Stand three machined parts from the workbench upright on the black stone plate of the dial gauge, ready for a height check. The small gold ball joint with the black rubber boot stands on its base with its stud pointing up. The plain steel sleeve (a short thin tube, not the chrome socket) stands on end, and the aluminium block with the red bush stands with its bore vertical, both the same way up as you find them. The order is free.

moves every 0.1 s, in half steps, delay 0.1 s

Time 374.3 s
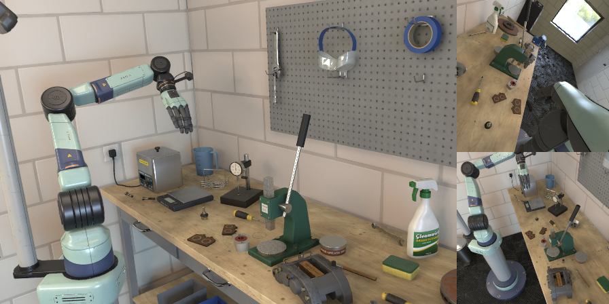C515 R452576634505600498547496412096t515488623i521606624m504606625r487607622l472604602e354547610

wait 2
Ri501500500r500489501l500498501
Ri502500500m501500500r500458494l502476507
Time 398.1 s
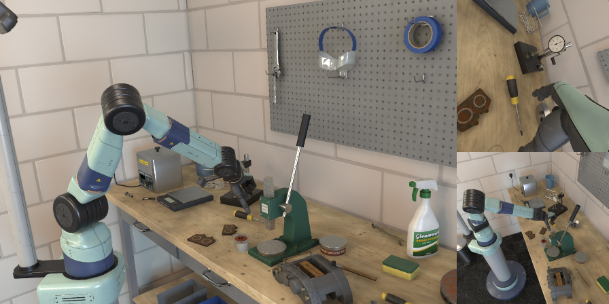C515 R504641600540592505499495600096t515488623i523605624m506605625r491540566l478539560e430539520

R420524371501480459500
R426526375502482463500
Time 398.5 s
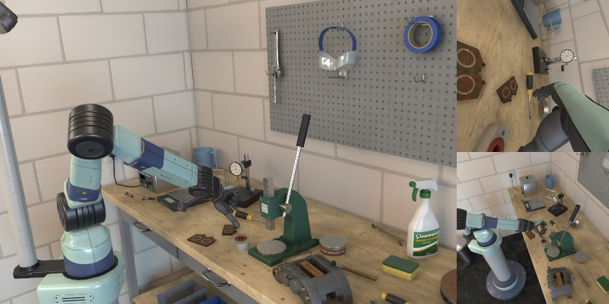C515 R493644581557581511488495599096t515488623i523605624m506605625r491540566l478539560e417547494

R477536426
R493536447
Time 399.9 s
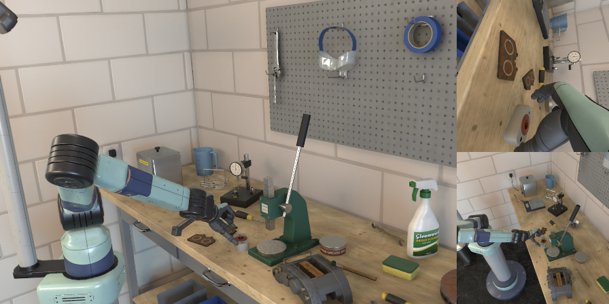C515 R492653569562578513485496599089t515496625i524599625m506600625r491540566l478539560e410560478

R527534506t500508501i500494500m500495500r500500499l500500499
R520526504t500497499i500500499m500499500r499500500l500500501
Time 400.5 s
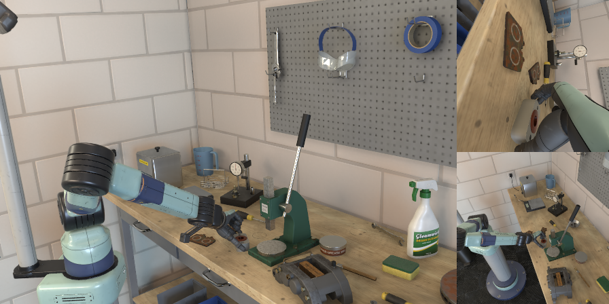C515 R497659570562578512486496599084t515497624i524597625m506596625r490540566l479539560e418565478

hold
hold
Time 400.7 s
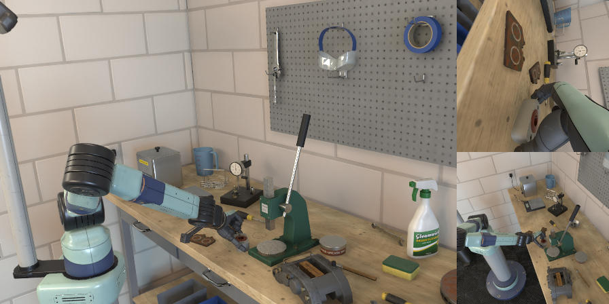C515 R497659570562578512486496599086t515496624i524597625m506597625r490540566l479539560e418565478

R500502500t500505500i500494500m500495500
R500504500
Rt500505500i500494500m500495500
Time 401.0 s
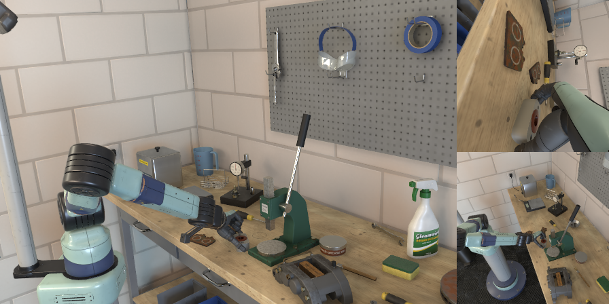C515 R497659570562578512486496599080t515499624i524593625m506594625r490540566l479539560e418565478

Rt500505500i500494500m500495500
Rt500505500i500499500m500495500
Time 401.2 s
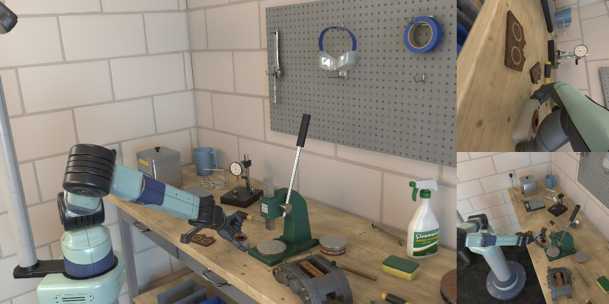C515 R497660570562578512486496599074t515502624i524590625m506591625r490540566l479539560e418566478

R500500500t500505501i500496501m500498500l500500499
Rt501517500i500490500m500492499r500500498l500500497
Rt502529498i499484500m500487498r500500497
R499498501t502532497i499483500m500485498l501500497
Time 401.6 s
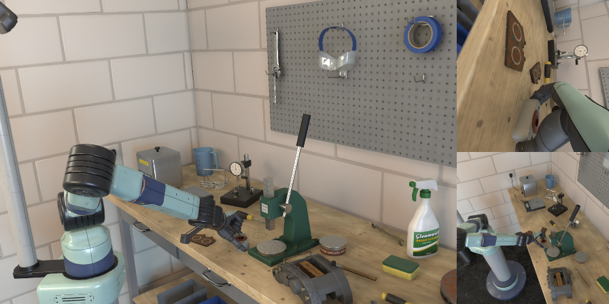C515 R497660570562578512486496599072t515503625i524590625m506591625r490540565l478539559e418566478

R492490509t502533496i499483499m500484498r500500497l501501498
R485478519t502532496i499482499r500500497l501501498
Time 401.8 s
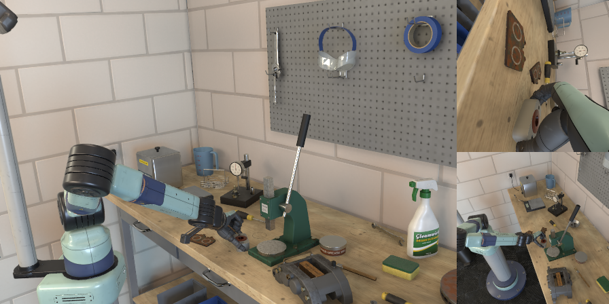C515 R497660570562578512486496599071t515504625i524589625m507590625r490540563l479539557e418566478

R471460539l500500498
R460448557r500500497l500500498
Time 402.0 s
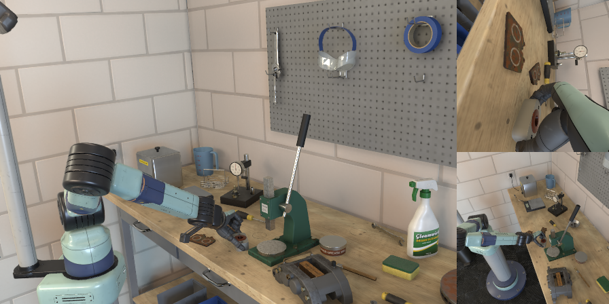C515 R496659571562578512486496599070t516504625i524589625m507590625r490540562l479540556e418565479

R451440584500504500500
R446444607500510500500i498483499m499485498r500501497l500501498
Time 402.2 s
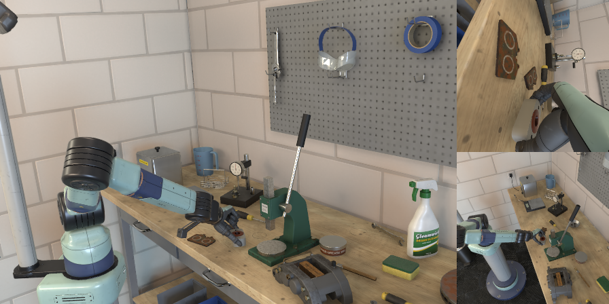C515 R494655574562578512486496599070t516504625i524589625m507590625r490540560l479540554e417561481

R446452626500520500500
R448460637500528500500e542410628
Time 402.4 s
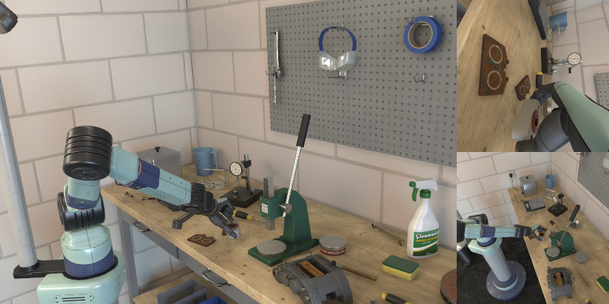C515 R490651581562578511487496599070t516504625i524589625m507590625r490540559l478541553e417556485

R452470642500532500500r500501499l500501498e549412652
R455476645500536500500e550418670
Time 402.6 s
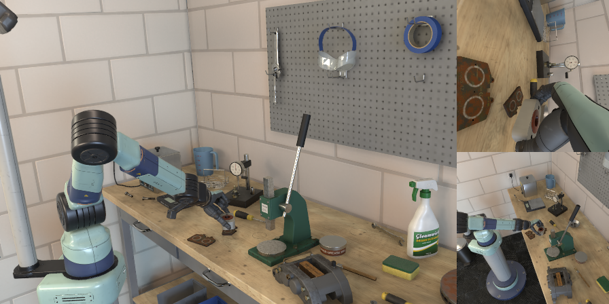C515 R486648591562578507494496600070t516504625i524589625m506590625r490541557l478541552e420549494

R455480645500536500500e543424687
R456480646500538500500r500501499e533436693
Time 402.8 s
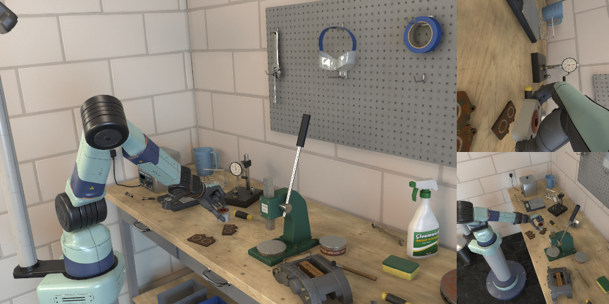C515 R483646601563578502502496600070t516504625i524589625m506590625r490541557l478542551e424542506

R462480647500536500500e526452688
R466480648500536500500e530474675
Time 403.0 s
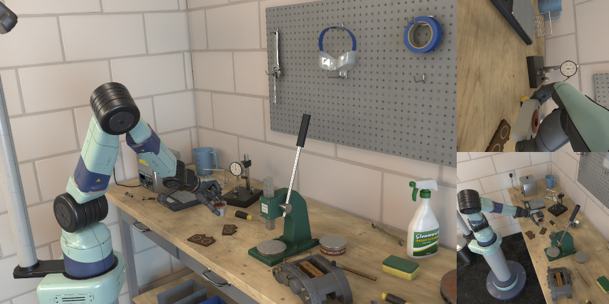C515 R480645612562578496512496599070t516504625i524589625m506590625r490542557l478542551e427537521

R472482649499536499500e542498661
R479486650499536499500
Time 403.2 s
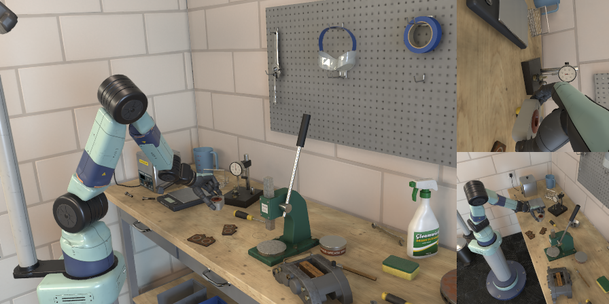C515 R477643623562578490522496598070t516504625i524589625m506590625r490542556l478542551e429534534

R488490652500536500500
R498494654500536500500e568554648
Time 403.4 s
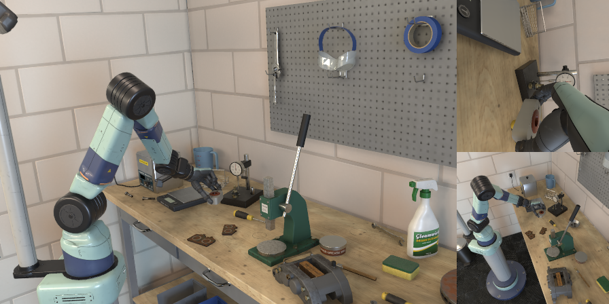C515 R475642633561578484531495595070t516504625i524589625m506590625r490542556l478542551e432535546

R510498655500534500500e567568644
R521502653500532500500t500532496r500501500e560576642
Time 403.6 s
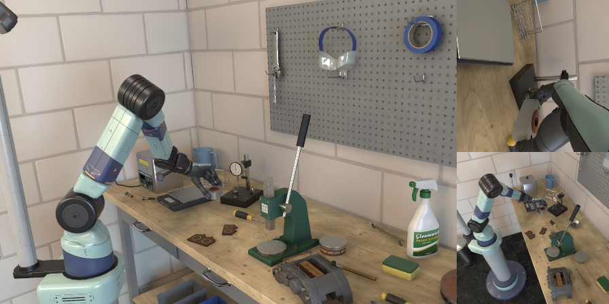C515 R475641644559578478540495592070t516504625i524589625m506590625r490542556l478542551e437538556

R534504644500526500500e551578629
R546508636500518500500
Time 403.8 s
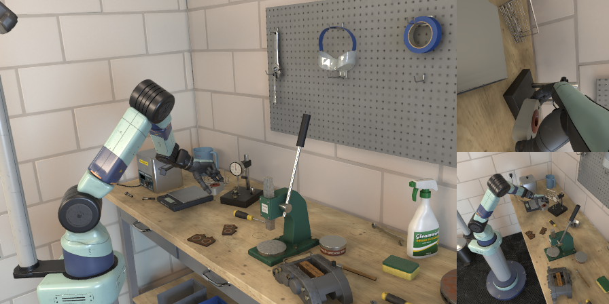C515 R476641656557578473548495588070t516504625i524589625m506590625r490542556l478542551e442543567

R556508617
R560510597
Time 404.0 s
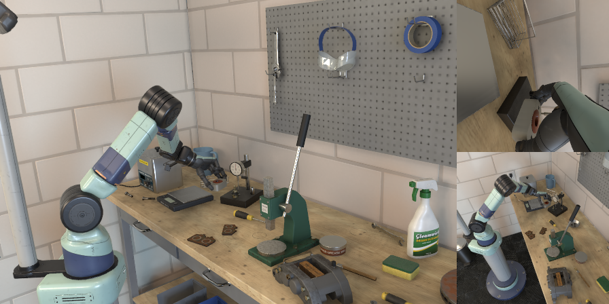C515 R479642666555578470553496585070t516504625i524589625m506590625r490543556l478542551e445549577

R555508571
R550508550
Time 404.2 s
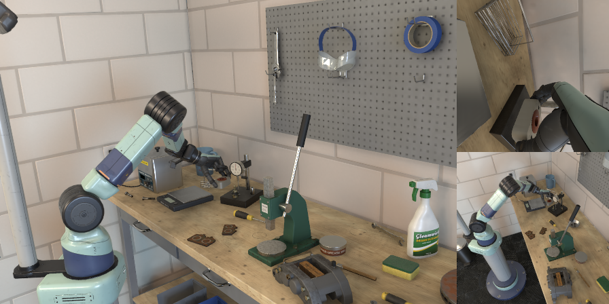C515 R483642674554578468555496584070t516504625i524589625m506590625r490543556l478542551e447554583

R535506530
R520502517
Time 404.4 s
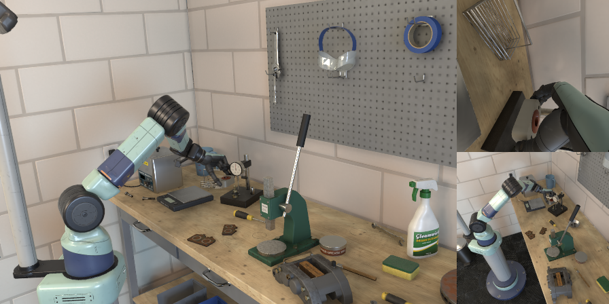C515 R487643679554578468555496583070t516504625i524589625m506590625r490543556l478542551e448558586

hold
hold
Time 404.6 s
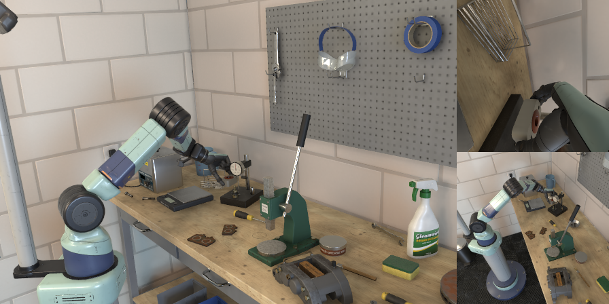C515 R489644681554578469555496584070t516504625i524589625m506590625r490543556l478542551e449559587

hold
Rt499532496i499483499
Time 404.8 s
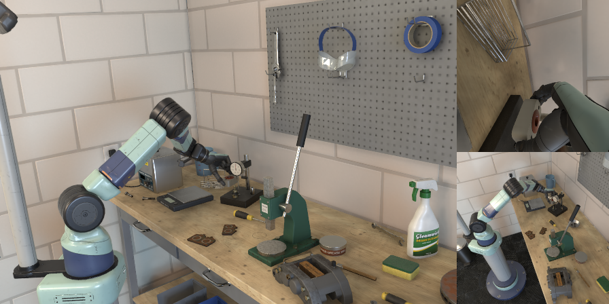C515 R489644681555578469554496584070t516504625i524589625m506590625r490543556l478542551e449559587

R501498499
R509506495
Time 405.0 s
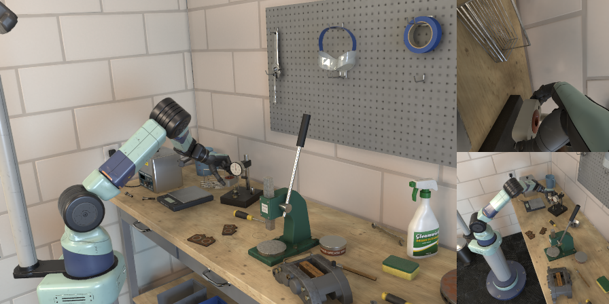C515 R489644681555578469554495584070t515504624i524589625m506590625r490543556l478542551e449559587

R517516493
R526526487
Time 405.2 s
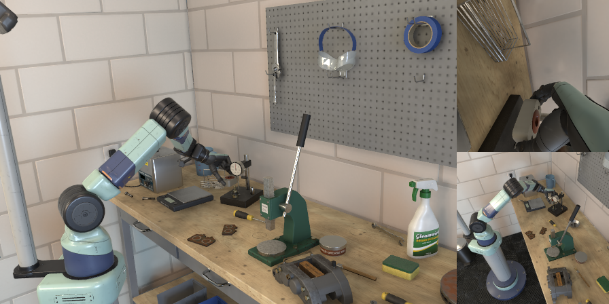C515 R490644681555578469554495584070t514504624i524589625m506590625r490543556l478542551e449559587

R528530486
R525530486
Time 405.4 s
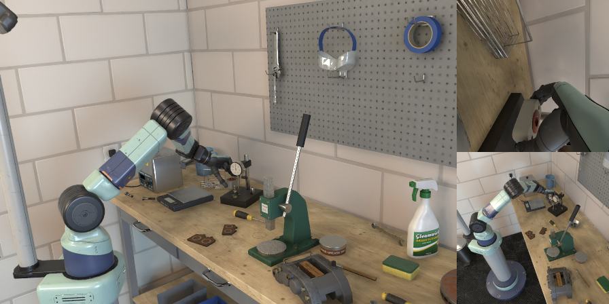C515 R492646680555578469554495584070t514504624i524589625m507590625r490543556l478542551e450560587

R519530488e516520497
R512524492
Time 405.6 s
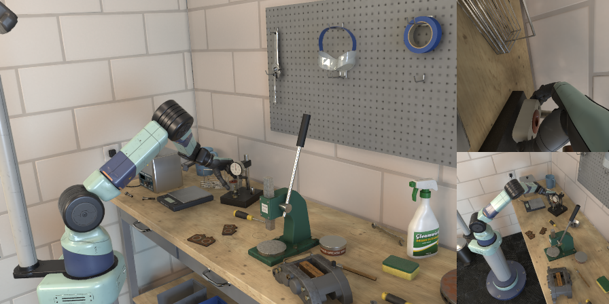C515 R494649679555578469554495584070t514504624i524589625m507590625r490543556l478542551e451561587

R507520496
hold
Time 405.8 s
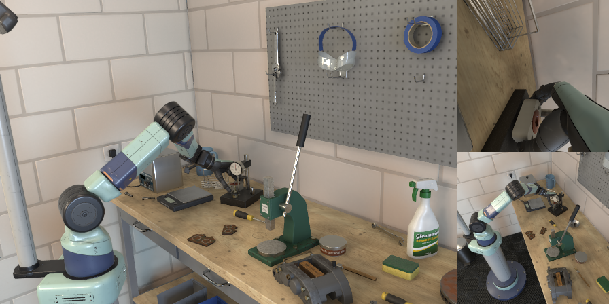C515 R495651678555578469554495584070t514504624i524589625m507590625r490543556l478542551e452562586

hold
Rt502532496
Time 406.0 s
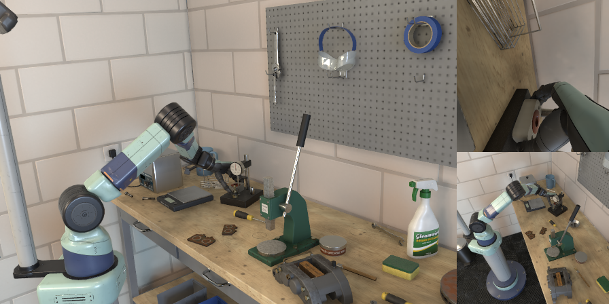C515 R495651678555578469554495584070t514504624i524589625m506590625r490543556l478542551e453563587

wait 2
Rt501518499i499491500m500492499
Rt500502500i500499500m500499500
R499500501t500498500i500502500m500502500
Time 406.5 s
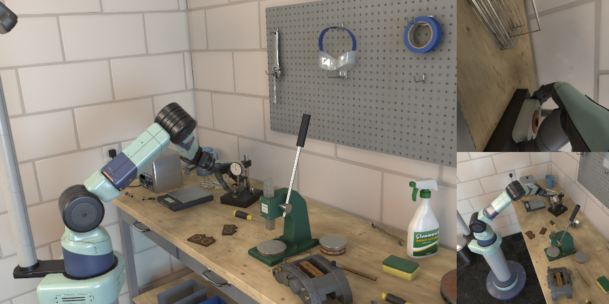C515 R495652678555578469554495584071t515503624i524589625m506590625r490543556l478542551e453563587

R497496503t500497500i500504500m500504500
R490488506t500492500i500509500m500509500r500499502l500499501
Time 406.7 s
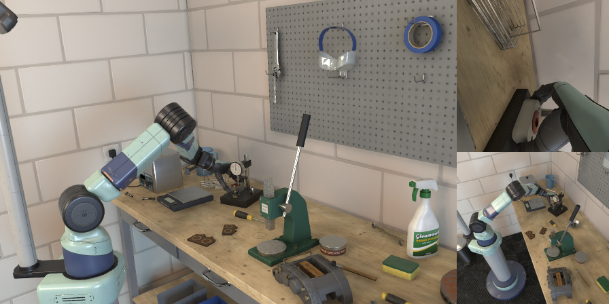C515 R495652678555578469554495584075t515501624i524591625m506591625r490543556l478542551e453563587

R478476511t500487499i500511500m500513500r500497503l500498504
R460458512t500491499i500507500r500497504l501497504
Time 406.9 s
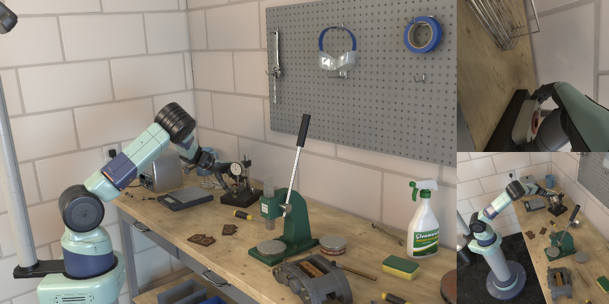C515 R494651679555578469554495584086t515496624i524597625m506597625r490542557l478541551e452563587

R441440509i500504500m500505500r500499506l501499505
R428422497i500502500m500501500r500500505
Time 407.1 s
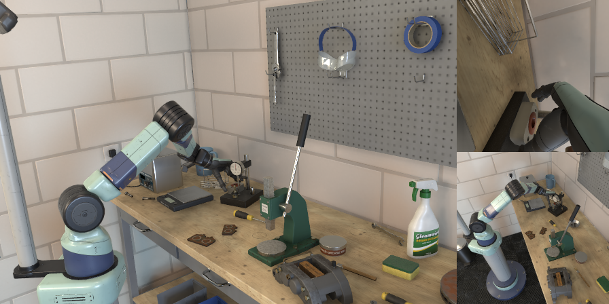C515 R492648680555578469554495584096t515489623i524602625m506604625r490540560l478539554e451562587

R420414485r500500504l501500503
R426416475l500500502e459440467
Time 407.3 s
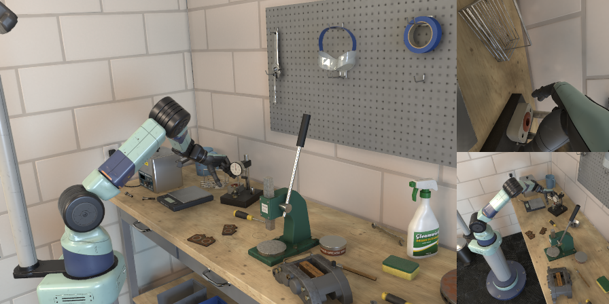C515 R486642680555578469554495584096t515489623i524604625m506605625r490540564l479540557e449558587

R434428468r500500502l500500502
R448444469
